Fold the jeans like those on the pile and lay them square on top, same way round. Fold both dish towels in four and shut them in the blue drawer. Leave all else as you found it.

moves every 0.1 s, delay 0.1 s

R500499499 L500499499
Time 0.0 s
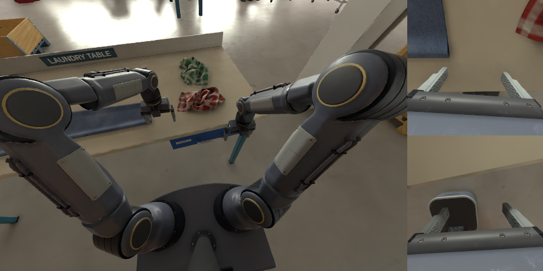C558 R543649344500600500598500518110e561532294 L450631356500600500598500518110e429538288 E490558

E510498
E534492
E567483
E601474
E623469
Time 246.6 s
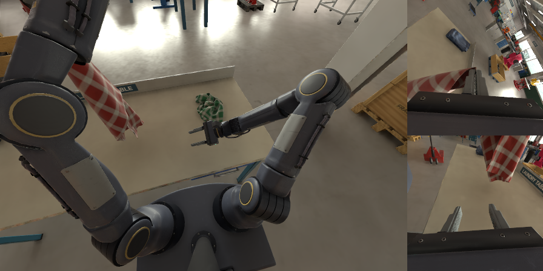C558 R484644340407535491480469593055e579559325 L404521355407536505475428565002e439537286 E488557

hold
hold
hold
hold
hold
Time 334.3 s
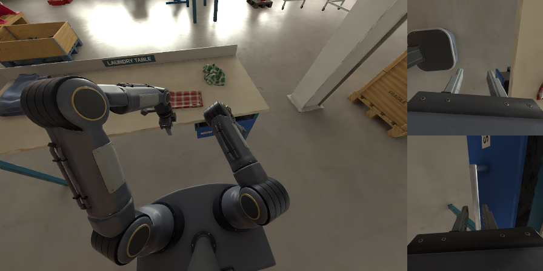C558 R547718398487581557483441579027e514607345 L456650357500600500496500600048e440544297 E488557

R498510507e504511502
R498508506
R499506504
R499502502
hold
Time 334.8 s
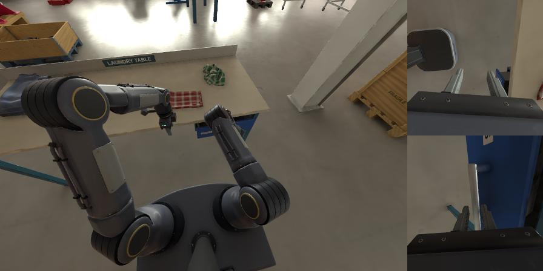C558 R546723401487581557483441579024e516611345 L456650357500600500496500600048e440544297 E488557

hold
R500499499500500500476
hold
hold
hold
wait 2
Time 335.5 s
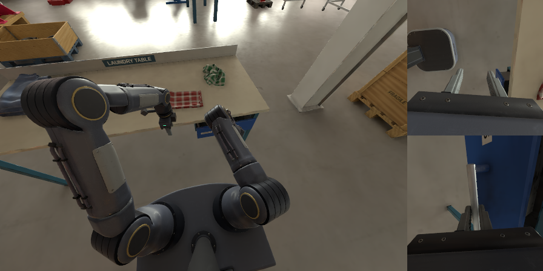C558 R546723402487581558483441579014e516611345 L456650357500600500496500600048e440544297 E488557

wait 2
R500500497
R501500496
R501500493
R502500491
R503500487
R503500482
R504500479
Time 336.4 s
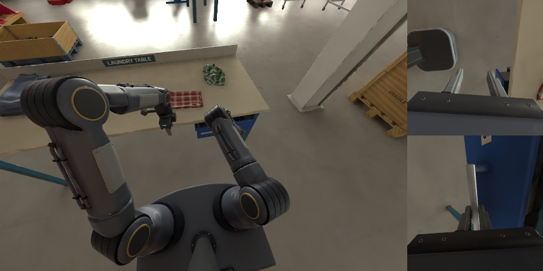C558 R546723400487580558484440578014e515611344 L456650357500600500496500600048e440544296 E488557

R504500478
R504500478
R505500478
R505500478
R505500477
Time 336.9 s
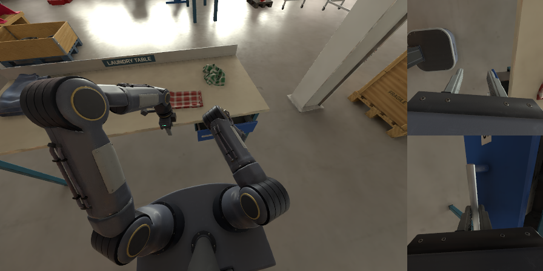C558 R548723393487580559484440578014e513611344 L456650357500600500496500600048e440544296 E488557

R505500477
R505500477
R505500478
R505500478
R505500477
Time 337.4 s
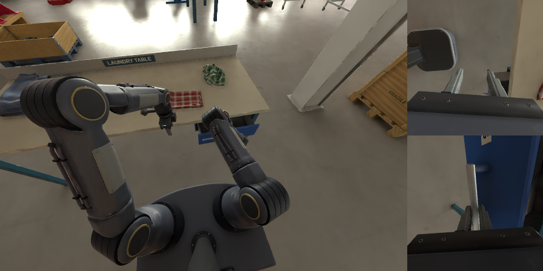C558 R549723386487580559484440578014e512612343 L456650357500600500496500600048e440544296 E488557

R505500477
R505500477
R505500478
R504500480
hold
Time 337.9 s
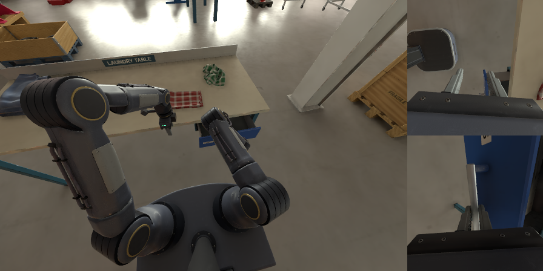C558 R551723379487580559484440578014e512613343 L456650357500600500496500600048e440544296 E488557

hold
R502500492
hold
R502500491
R503500488
R504500484
R504500481
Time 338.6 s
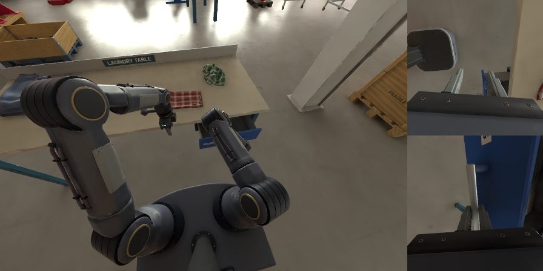C558 R551723376487580559483440578014e512613343 L456650357500600500496500600048e440544296 E488557

R505500479
R505500478
R505500477
R505500477
R505500477
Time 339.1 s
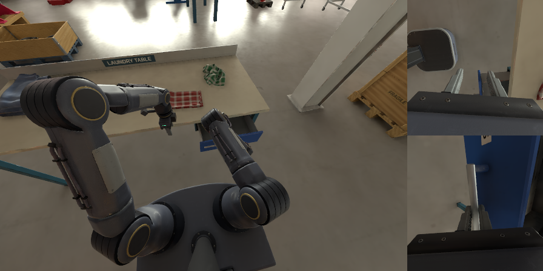C558 R553723370487580559483440578014e512615343 L456650357500600500496500600048e440544296 E488557

R505500477
R506500477
R506500476
R506500477
R506500477
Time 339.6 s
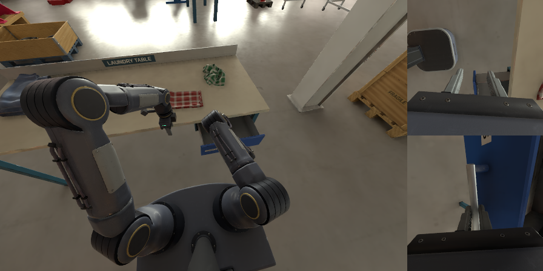C558 R554723362487580559483440578014e513618343 L456650357500600500496500600048e440544296 E488557

R506500477
R506500477
R506500477
R505500479
R505500480
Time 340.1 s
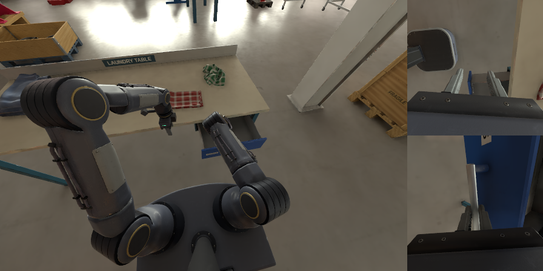C558 R556723355487580559483440578014e514621344 L456650357500600500496500600048e440544296 E488557

R505500481
R504500484
hold
R503500491
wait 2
R503500490
R503500488
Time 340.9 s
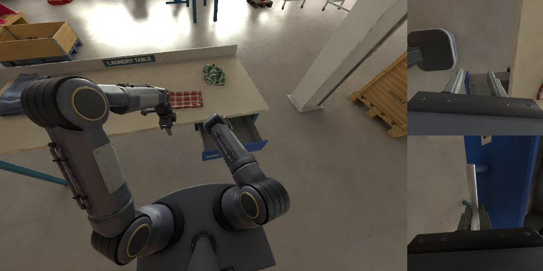C558 R557723352487580559483440578014e515622344 L456650357500600500496500600048e440544296 E488557

R504500486
R504500485
R504500485
R504500486
R504500486
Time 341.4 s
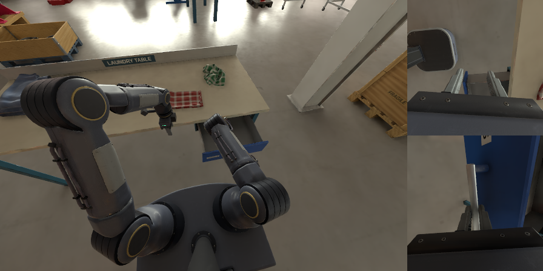C558 R557723350487580559483440578014e516623344 L456650357500600500496500600048e440544296 E488557

R504500485
R504500485
R504500485
R504500486
R504500486
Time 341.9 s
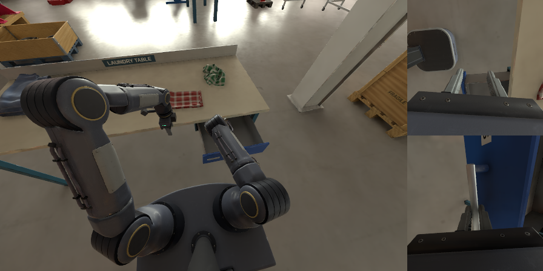C558 R558723347487580559483440578014e516625344 L456650357500600500496500600048e440544296 E488557

R504500486
R504500485
R504500485
R504500485
R504500486
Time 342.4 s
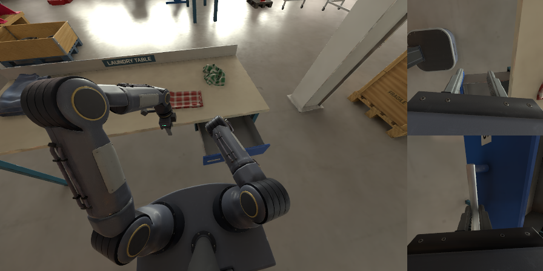C558 R558723344487580559483440578014e517627344 L456650357500600500496500600048e440544296 E488557

R504500486e504501502
R504500486e508500503
R504500485e511499504
R505500485e511498505
R504500485
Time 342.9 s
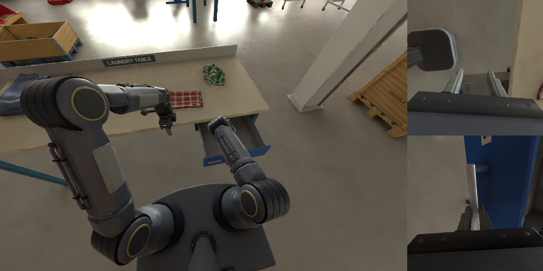C558 R559723340487580559483440578014e522627345 L456650357500600500496500600048e440544296 E488557

R504500486
R504500486
R504500486
R504500486
R504500486
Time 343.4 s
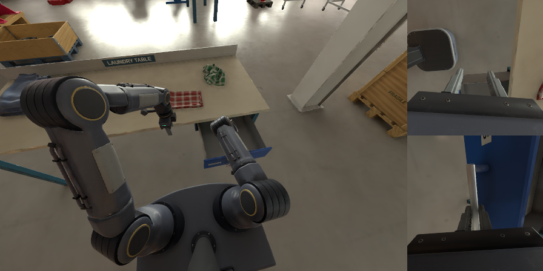C558 R560723337487580559483440578014e523629345 L456650357500600500496500600048e440544296 E488557

R504500486
R505500486
R505500486e507503501
R505500486e511500503
R505500486e514497505
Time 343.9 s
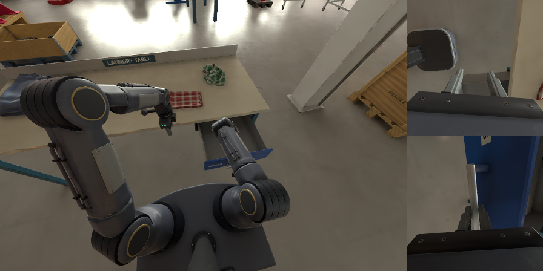C558 R561723334487580559483440578014e526630346 L456650357500600500496500600048e440544296 E488557

R504500487e511499503
hold
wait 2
R503500493
R503500494498500499512
hold
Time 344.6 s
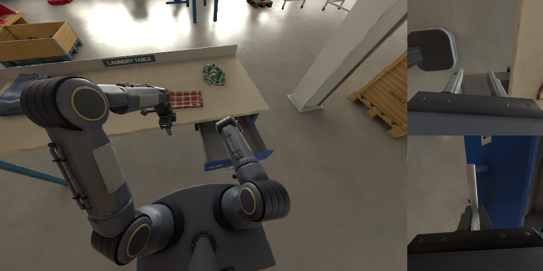C558 R561723333487580559483440578014e529630347 L456650357500600500496500600048e440544296 E488557

hold
hold
hold
R501499499
hold
hold
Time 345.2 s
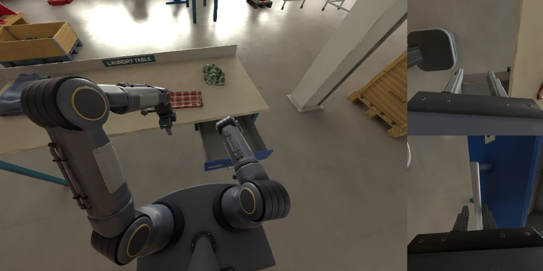C558 R561723332487581557483441579026e529630347 L456650357500600500496500600048e440544297 E488557

hold
hold
hold
R500495494
R501489489
R503483486
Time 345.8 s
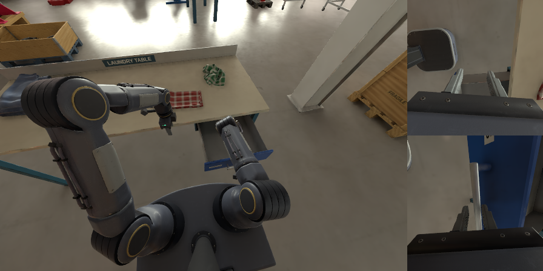C558 R562721330487581557483441579026e529630347 L456650357500600500496500600048e440544297 E488557

R503479486500500499508
R502476490
R501475495500500500518
R500473498
R500473499500500500522
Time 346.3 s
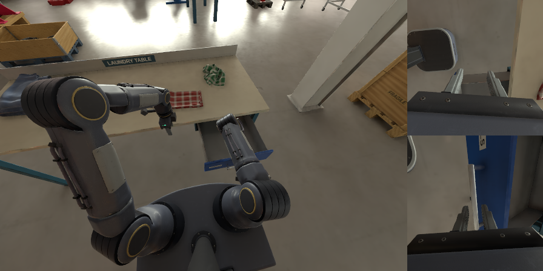C558 R563709326488581557483442579039e530625348 L456650357500600500496500600048e440544297 E488557

R500478499
R500484499
R500491500
R500496500
hold
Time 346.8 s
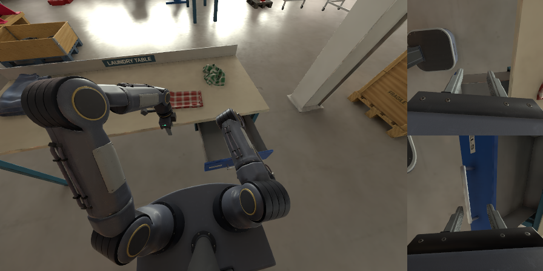C558 R563702326488581557482442579048e529619349 L456650357500600500496500600048e440544297 E488557

hold
R501494501499502497500
R503489504497503494500 L500500500
R504483508494504490500 L499500501
R504479512492506488500 L499501502
R503476515492507486500e446437471 L499502503
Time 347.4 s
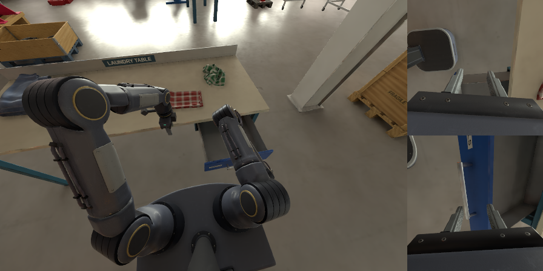C558 R564697329499585552480448583048e517603345 L456650358500600500496500600048e440544297 E488557

R502477517492507486500 L499503503
R501478519491506487500 L499503504
R498479522490505488500 L499503505
R494480526488504488500 L499504507
R489481529488504488500 L499505509
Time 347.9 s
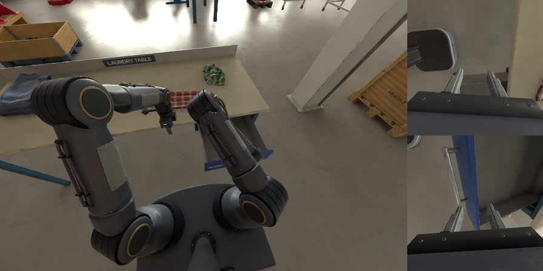C558 R564686339523590537480467592048e500572326 L456652360500600500496500600048e441546300 E488557

R484480534487503488500 L499506510
R481480536487503488500 L499506511
R480481535488503489500 L499506512
R478483531489504492500 L499507511
R473484529491503499500 L498507511
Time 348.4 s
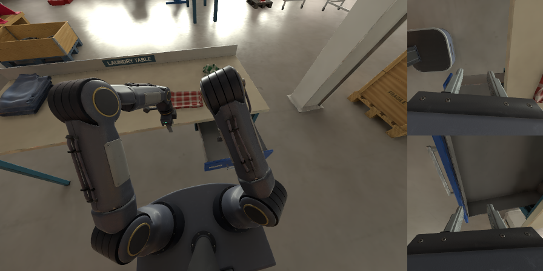C558 R554676357542589516481491598048e518552320 L455655366500600500496500600048e441551305 E488557

R469486526495502505500e525495506 L498506510
R464487525497501508500e518498504 L498505510
R460489523497501509500e512502506 L498506510
R458489524497501510500 L498506511
R457490524497501510500 L498507512
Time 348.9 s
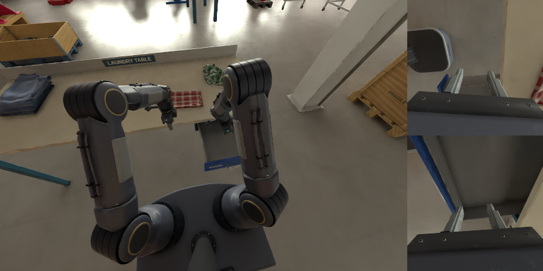C558 R536669371533594507484498599048e528550323 L454659372500600500496500600048e442556310 E488557

R458492523498501511500 L498507512500499500500
R457493524498502513500 L498507512500498500500
R456493525498503515500 L499507513501496500500
R459495523498502515500 L499508513501496500500
R466496518499501513500 L498506511500496500500
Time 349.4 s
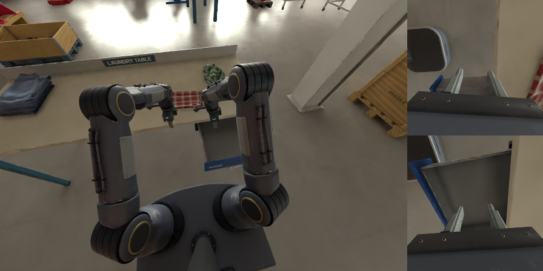C558 R513666383511599502488500599048e532556329 L453663379500600500492500600048e443562314 E488557

R476497512499501510500 L498504508
R487498505
L500500500501500500500
R499499499
hold
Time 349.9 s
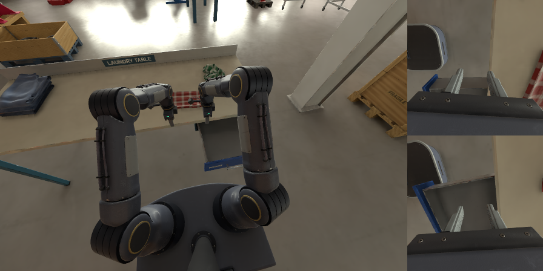C558 R505665388500600500489500599048e533559332 L453665382500600500490500599048e443564316 E488557

hold
hold
hold
L501499499
hold
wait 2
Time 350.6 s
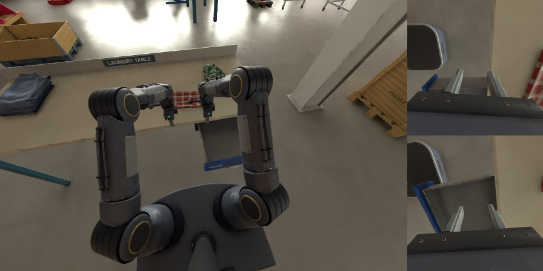C558 R505665388500600500489500599048e533559332 L453665382500600500490500599048e443564316 E488557

hold
B505500500
B513500500
B524499500
B534499499
B543499499
B551499500
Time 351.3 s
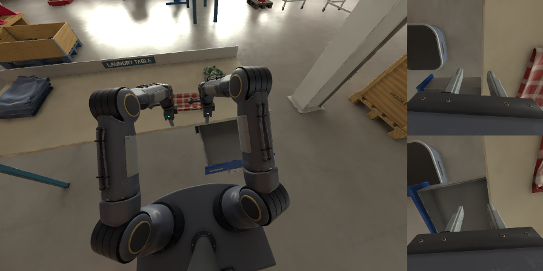C558 R505665389500600500489500599048e532559335 L453665383500600500490500599048e442565320 E488557

B556498500
B561498500
R501499499 B565498499
B566499500
B565499500
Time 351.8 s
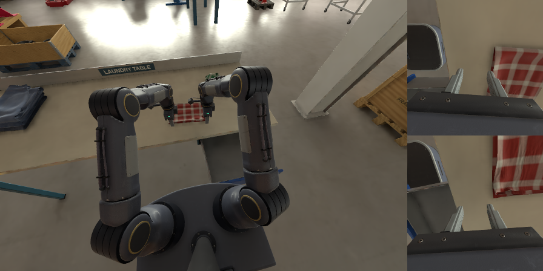C558 R505665388500600500489500599048e532559335 L453665382500600500490500599048e442564319 E488557

L500498498 B565499500
B562498499
B557498499
B549498500
B541499500
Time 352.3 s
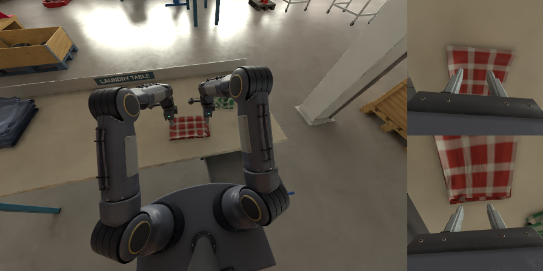C558 R505665387500600500489500599048e533559333 L453665382500600500490500599048e443564317 E488557

B534499500
B524500500
B514500500
hold
hold
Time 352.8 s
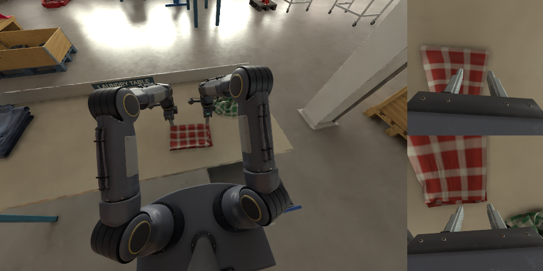C558 R505665387500600500489500599048e533558330 L453665381500600500490500599048e443564315 E488557

hold
hold
hold
hold
hold
